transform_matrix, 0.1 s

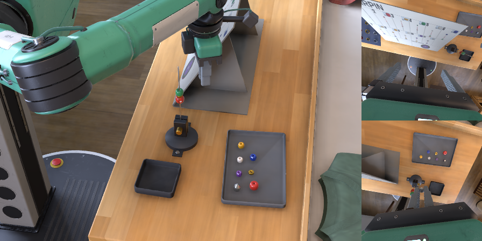R 518 -192 1079, 0 0 -100, 33 -94 0, 12. L 421 81 1219, 0 0 -100, 0 -100 0, 110. Camera 652 -1160 1901, -14 70 -70, 99 16 -3
right matrix: 0.942 0.335 -0.002 0.518 0.335 -0.942 0.002 -0.192 -0.001 -0.003 -1.000 1.079; gripper: 0.012
left matrix: 1.000 0.000 0.000 0.421 0.000 -1.000 0.001 0.081 0.000 -0.001 -1.000 1.219; gripper: 0.110

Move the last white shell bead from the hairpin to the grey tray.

right matrix: 0.942 0.335 0.006 0.556 0.335 -0.942 0.001 -0.209 0.006 0.001 -1.000 1.040; gripper: 0.008
left matrix: 1.000 0.000 0.001 0.420 0.000 -1.000 0.000 0.081 0.001 0.000 -1.000 1.219
